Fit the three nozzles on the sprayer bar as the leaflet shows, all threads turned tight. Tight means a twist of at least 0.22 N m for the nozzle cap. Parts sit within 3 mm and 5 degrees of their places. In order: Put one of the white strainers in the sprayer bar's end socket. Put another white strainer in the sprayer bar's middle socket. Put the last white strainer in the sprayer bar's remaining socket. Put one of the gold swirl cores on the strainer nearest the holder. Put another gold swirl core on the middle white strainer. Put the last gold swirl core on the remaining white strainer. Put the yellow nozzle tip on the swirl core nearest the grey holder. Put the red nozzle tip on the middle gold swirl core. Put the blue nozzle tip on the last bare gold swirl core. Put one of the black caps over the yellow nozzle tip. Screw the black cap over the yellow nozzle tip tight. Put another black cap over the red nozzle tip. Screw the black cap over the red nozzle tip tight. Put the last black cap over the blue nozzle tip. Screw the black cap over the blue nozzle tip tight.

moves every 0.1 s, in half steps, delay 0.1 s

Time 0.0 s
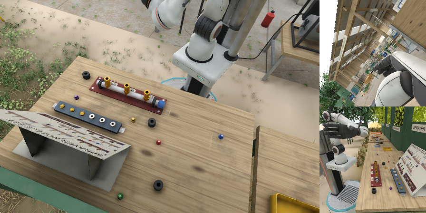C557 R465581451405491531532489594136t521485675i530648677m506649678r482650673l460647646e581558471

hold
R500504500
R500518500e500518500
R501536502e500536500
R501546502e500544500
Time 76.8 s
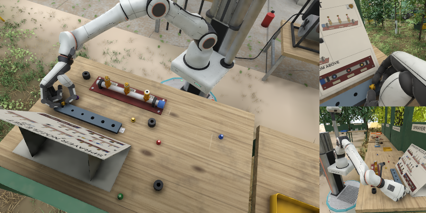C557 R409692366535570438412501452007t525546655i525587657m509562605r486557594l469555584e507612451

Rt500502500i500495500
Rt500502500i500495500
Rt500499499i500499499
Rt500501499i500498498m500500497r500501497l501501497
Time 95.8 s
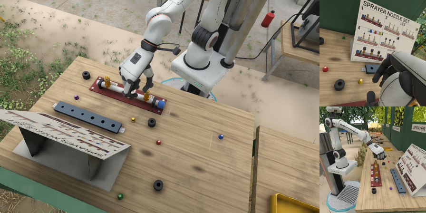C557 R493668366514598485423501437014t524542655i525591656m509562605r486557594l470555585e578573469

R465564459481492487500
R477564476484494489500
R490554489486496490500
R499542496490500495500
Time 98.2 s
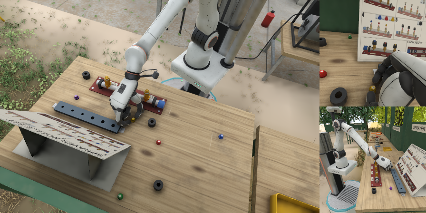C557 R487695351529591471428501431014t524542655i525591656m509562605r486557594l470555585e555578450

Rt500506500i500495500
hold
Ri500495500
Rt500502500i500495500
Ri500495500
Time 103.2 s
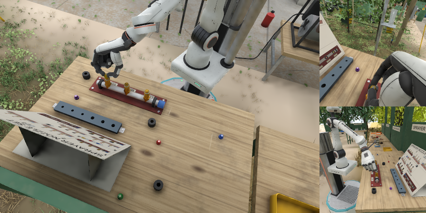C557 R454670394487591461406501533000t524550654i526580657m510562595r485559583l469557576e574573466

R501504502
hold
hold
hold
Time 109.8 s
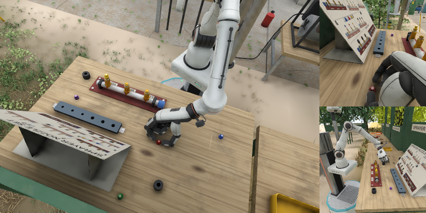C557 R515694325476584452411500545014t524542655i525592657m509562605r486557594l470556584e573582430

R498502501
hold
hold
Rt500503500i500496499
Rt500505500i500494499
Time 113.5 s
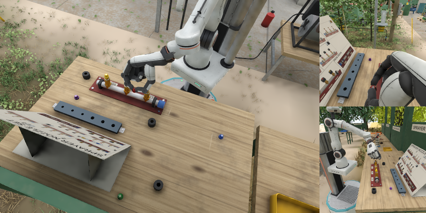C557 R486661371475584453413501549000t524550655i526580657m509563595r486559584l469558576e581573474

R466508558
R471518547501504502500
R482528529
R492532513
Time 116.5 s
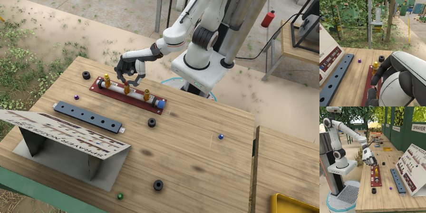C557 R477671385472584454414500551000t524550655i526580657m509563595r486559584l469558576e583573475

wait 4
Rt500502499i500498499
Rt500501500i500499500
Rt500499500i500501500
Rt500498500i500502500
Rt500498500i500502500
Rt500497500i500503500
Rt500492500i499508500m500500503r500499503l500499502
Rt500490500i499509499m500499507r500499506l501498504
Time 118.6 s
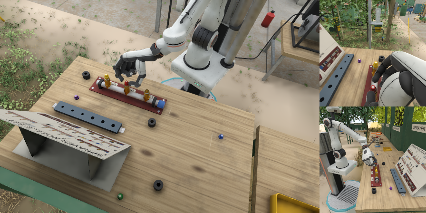C557 R477671385472584454414500551014t524542655i525592656m509561605r486557594l469555584e583573475

R515466499500496500500
R528462495500492500500
R549470484500488500500
R569482473499486498500
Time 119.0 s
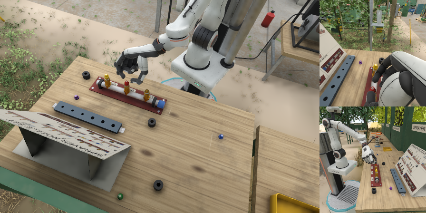C557 R480665385474584453413500549014t524542655i525592656m509561605r486557594l469555584e586573479

R584494466499484498500
R590502462501482497500
R592508461501480497500
R592512461499478498500
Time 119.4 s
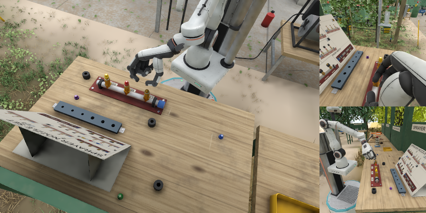C557 R498662378479584451408500539014t524542654i525592656m509561605r486557594l469555584e588575487

R592516461499478498500
R592518461501478497500
R590518460501476497500
R590520460499474496500
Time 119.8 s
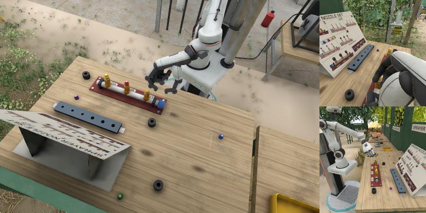C557 R519665369486585449403499525014t524542654i525592656m509561605r486557594l469555584e585576492

R590522460499476496500
R590522462499476498500
R592522459501476497500
R590524460501476496500
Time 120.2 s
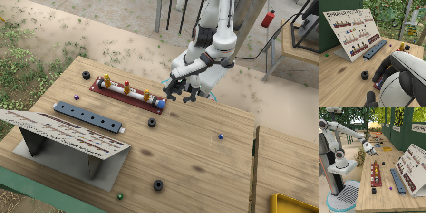C557 R539669361495585447400499508014t524542654i525592656m509561605r486557594l469555584e580575491

R590526460501476496500
R588526460499478498500
R590526460499480498500
R590528460499482498500
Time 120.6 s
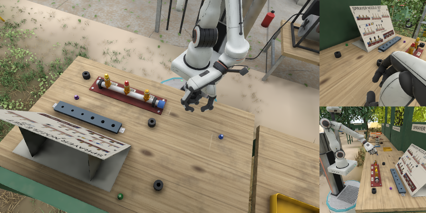C557 R559675352503585447400499492014t524542654i525592656m509561605r486557594l469555584e577574484

R589530458499482498500
R585530459501484497500
R575530465501488497500
R562528471499492496500
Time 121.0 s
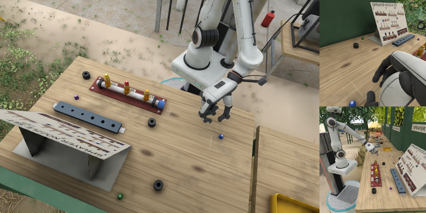C557 R579681344509585449402499481014t524542654i525592656m509561605r486557594l469555584e579573471

R538526481499494496500
R516524491499496498500
R503514497
R500504500
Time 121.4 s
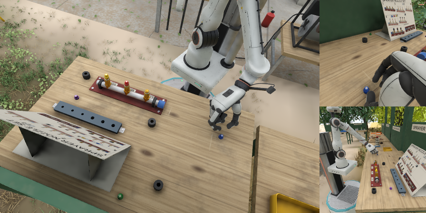C557 R588687339512585449403500477014t524542654i525592656m509561605r486557594l469555584e582573462

hold
hold
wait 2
R496506493
R493514485
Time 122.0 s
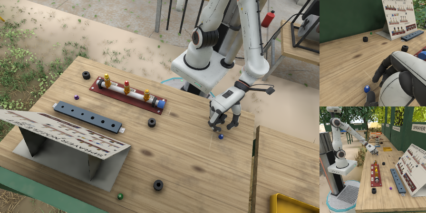C557 R588687339512585449403500477014t524542654i525592656m509561605r486557594l469555584e582573461

R494520481
R493520479
R495520485
R497516492
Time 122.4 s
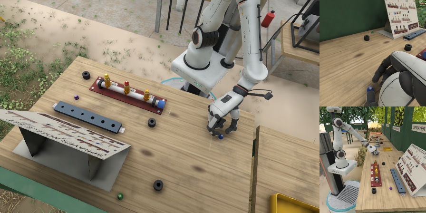C557 R587692334512585449403500477014t524542654i525592656m509561605r486557594l469555584e584574455

R501510496
R499506498
R500502500
hold
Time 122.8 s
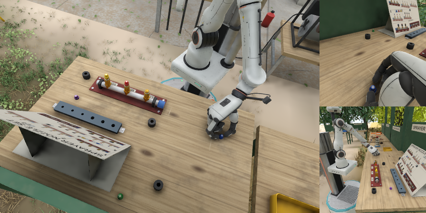C557 R587695333512585449403500477014t524542654i525592656m509561605r486557594l469555584e585574452

hold
Rt500502500i500498500
Rt500504500i500495500
Rt500504500
Rt500503500i500495500
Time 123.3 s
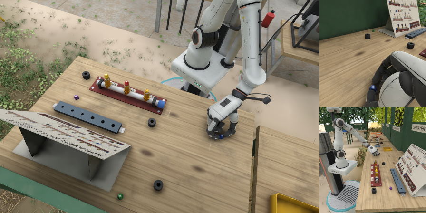C557 R587695333512585449403500477009t524545655i525589656m509561605r486557594l469555584e585575452

Rt500502500i501495500
Rt500502500i501495500
Rt500503500i501495500
Rt500504500i500495500
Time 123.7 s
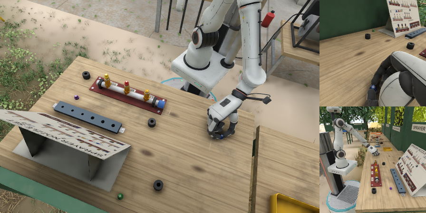C557 R587695333512585449403500477004t525547655i526583657m509561605r486557594l469555584e585575452

Rt500504500i500495500
Rt500500499i500499499
Rt500501498i500498498m500500497r500500496l501501498
Rm500499495l501501496
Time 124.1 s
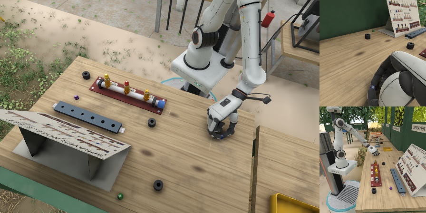C557 R587695333512585449403500477001t524549655i526580657m509561605r486557594l469555584e585574452

Rt500504499i500497499r500500496
Rm500500495r500500496l501501496
Rm500500496r500500496
Rm500501496r499501496l500501497
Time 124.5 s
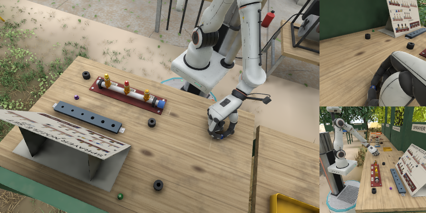C557 R587695333512585449403500477000t524550654i526580657m509561598r486557588l470557579e585575452

Rm500501497
hold
R499492503m500501499r500502498l500500499
R495482504
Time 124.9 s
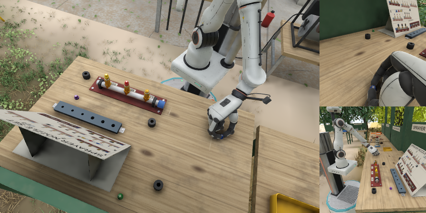C557 R587695333512585449403500477000t524550654i526580657m509562595r486558585l470557577e585575452

R482478510500504500500
R470478516500506500500
R458476525500508500500
R445472531500510500500
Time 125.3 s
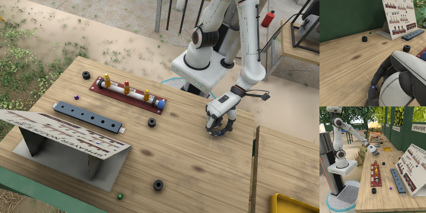C557 R583690335511585448402500479001t524550654i526580657m510563594r486560584l469557576e583574456

R434470537500512500500
R425468540500514500500
R418468544500514500500
R411468549501516502500
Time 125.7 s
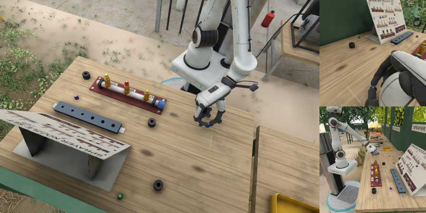C557 R567684343507585448401501488001t524550654i526580657m510563594r486560584l469557576e579573467

R409468549501516502500
R405468550501516502500
R407468550501518502500
R409470549501518502500
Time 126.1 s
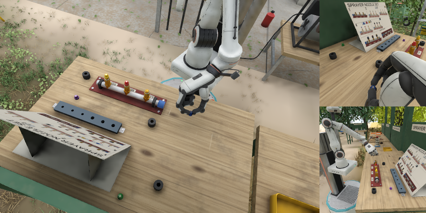C557 R547677353501585447400501499001t524550654i526580657m510563594r486560584l469557576e579573481

R407470550501518502500
R407472550501518502500
R407472550501516502500
R410474547501516502500
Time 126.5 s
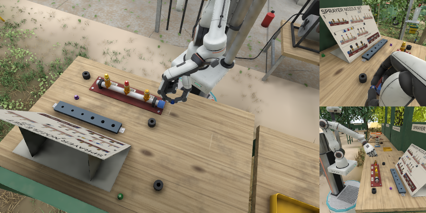C557 R529671362496585448400501510001t524550654i526580657m510563594r486560584l469557576e583575490

R416478545501516502500
R428482538501514502500
R437484533501514502500
R444490529501514502500
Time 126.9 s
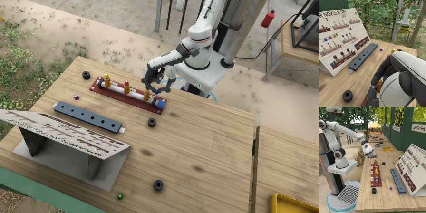C557 R509666372491585448402502520000t524550654i526580657m510563594r486560583l469557576e589576491

R456500521501510504500
R471508514501508502500
R485512507
R494514502
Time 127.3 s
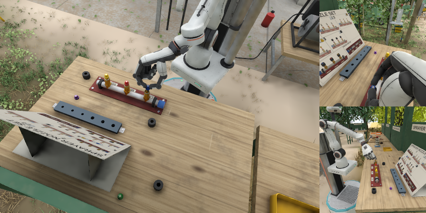C557 R501667377487585449404502527000t524550654i526580657m510563594r486560583l469557576e590575489

hold
R501502502
R501500502501500502500
hold
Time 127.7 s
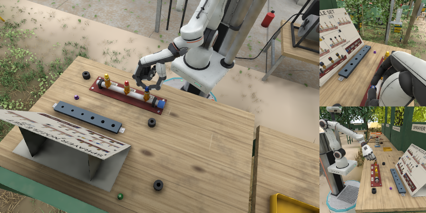C557 R501668377487585449404501527001t524550654i526580657m510563594r486560583l469557576e589575488

hold
hold
R500502500
R500506500
R500508500
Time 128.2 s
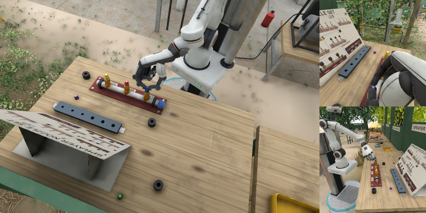C557 R501669377486585449404500527001t524550654i526580657m510563594r486560583l469557576e589575488

R499506503
R499504503
R500502500
R500502500
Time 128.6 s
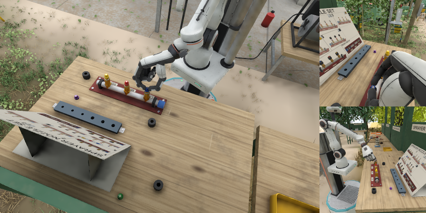C557 R501670377486585449404500527001t524550654i526580657m510563594r486560583l469557576e589575487

R500504500
hold
R500502500t501502499
hold
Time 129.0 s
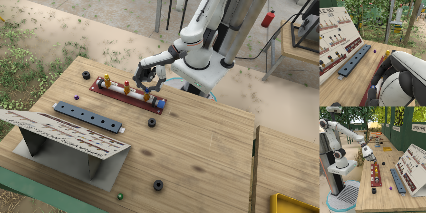C557 R501671377486585449404500527000t524550654i526580657m510563594r486560583l469557576e588575487

hold
Rt501502500
Rt500501500i500499500
Rt500499500i500501500
